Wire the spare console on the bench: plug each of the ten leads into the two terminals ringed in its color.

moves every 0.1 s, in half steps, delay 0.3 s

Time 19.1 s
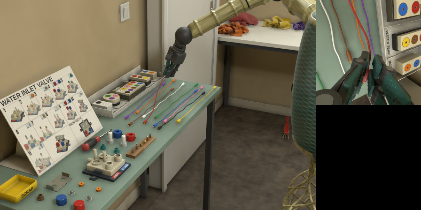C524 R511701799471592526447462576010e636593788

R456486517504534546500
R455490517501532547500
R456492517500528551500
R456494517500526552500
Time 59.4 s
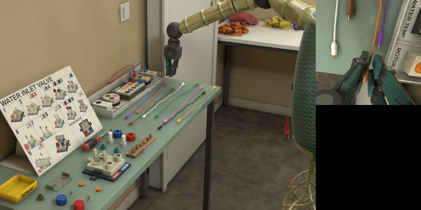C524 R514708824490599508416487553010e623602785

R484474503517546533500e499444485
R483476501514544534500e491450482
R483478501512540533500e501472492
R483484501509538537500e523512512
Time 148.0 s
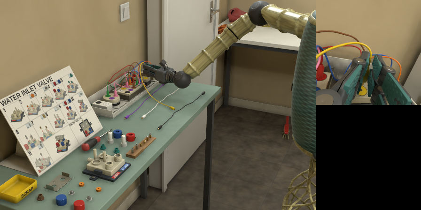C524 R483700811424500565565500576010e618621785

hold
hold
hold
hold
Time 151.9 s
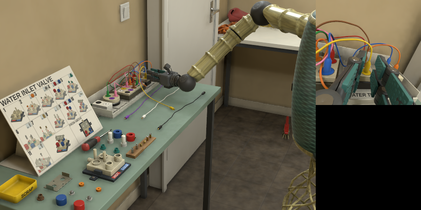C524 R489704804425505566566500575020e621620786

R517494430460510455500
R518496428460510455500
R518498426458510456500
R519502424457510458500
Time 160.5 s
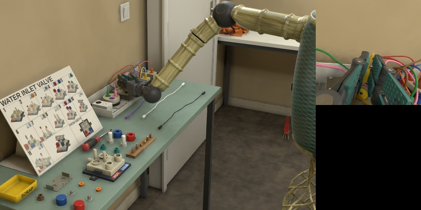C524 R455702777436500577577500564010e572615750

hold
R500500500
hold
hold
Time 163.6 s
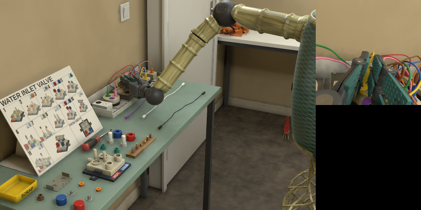C524 R457702774436499577577501564010e572614750

R503532499495500496500
R503530499
hold
R501514498497500497500
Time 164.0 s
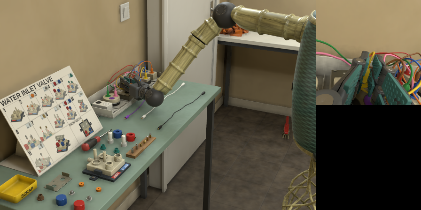C524 R457704774436499577577500564010e572616750

R500504500499500497500
R500502500
hold
hold
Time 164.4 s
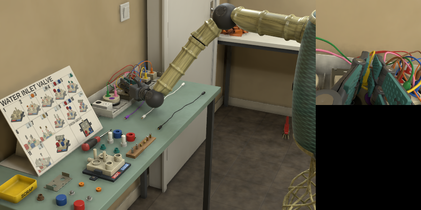C524 R457705774436498577577501564010e572617749

R501500498500500500510
hold
hold
hold
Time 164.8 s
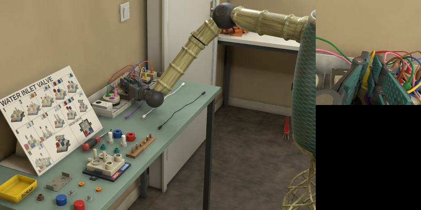C524 R457705774436499577577500564010e572617750

hold
hold
R520496477e502484501
R541490459497498495500e511464510
R554486469490494478500e529434526
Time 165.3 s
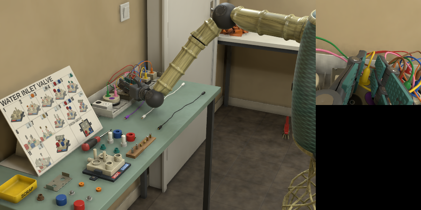C524 R457705774436499577577500564020e572616750

R559482494483490461500
R556482516478488453500
R549486525476488450500
R546486528477488448500
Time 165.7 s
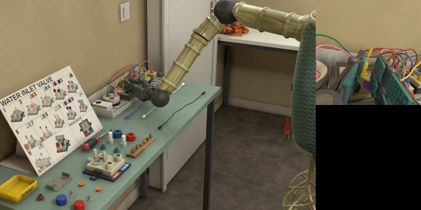C524 R464704768435506575575497566020e575609752

R546486528478486446500e553404513
R548486528478486446500
R546486526477486448500
R544488525480484453500
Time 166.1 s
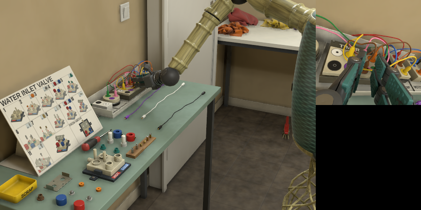C524 R475701773437540566565482574020e588589761

R541490524482482458500
R537492523487480462500
R533492521490480467500
R531494521491480470500
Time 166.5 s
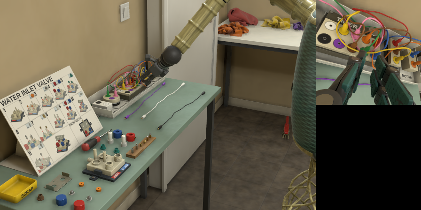C524 R485699779450570551548473583020e595570759

R533498521491478470500
R537500523493472470500
R541504524493468470500
R544506527493462470500
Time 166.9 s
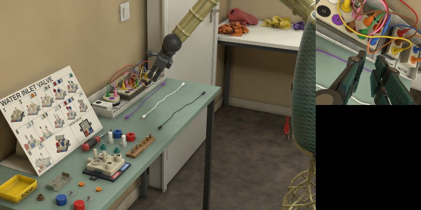C524 R493698784463585538528471591020e596561754

R546508528493456470500
R545510530494450473500
R546512528495448477500
R544514527496446482500
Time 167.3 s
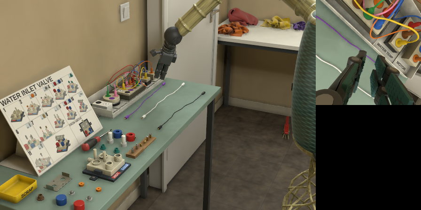C524 R501698789475593526500473596020e607566765

R542516526495446484500
R542514526495446484500
R542516526497444482500
R541516524497444484500
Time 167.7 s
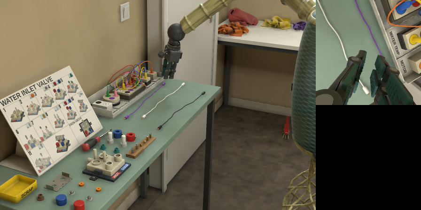C524 R511701795484598515460480589020e619576777

R542518525495446484500
R538524525492454485500
R532530519492464487500
R519524513494478492500
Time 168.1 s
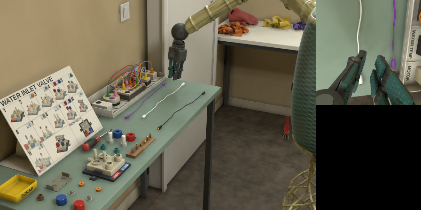C524 R520704801491599506426489566020e627585783

R508510503
hold
hold
hold
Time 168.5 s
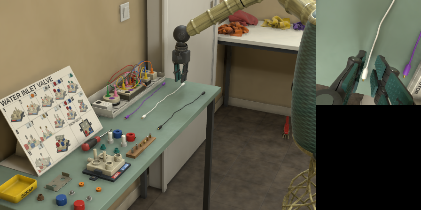C524 R527710805500600499410500544020e629592786

hold
R504520518501498498500
R508538532501494498500
R507546523
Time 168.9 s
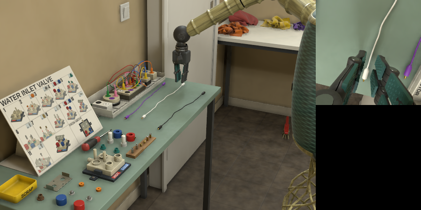C524 R527710805500600499410500543020e629592786

R501536509
R500518500
hold
hold
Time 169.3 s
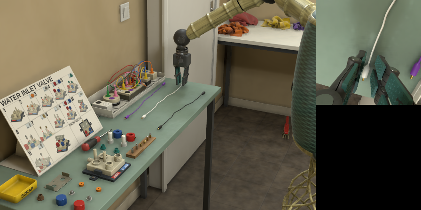C524 R528717810501600499409501541020e628597786

hold
R500500500500500500480
hold
hold
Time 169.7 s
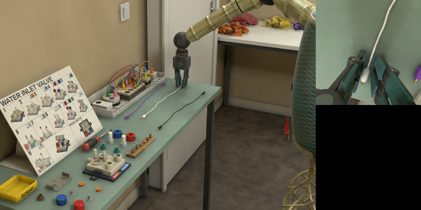C524 R528719810501600500409501541020e627598786

hold
R499494497
R495466496501504503500
R488436492504510508500
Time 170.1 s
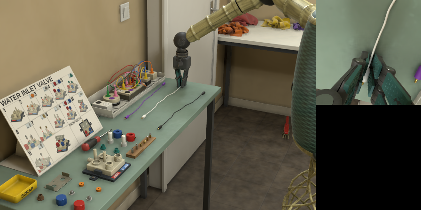C524 R528719810501600500409501541010e627598786

R468432481506522519500e520452496
R451448469511536531500e513448492
R442464466513542538500e502446486
R441470468513542538500e490446480
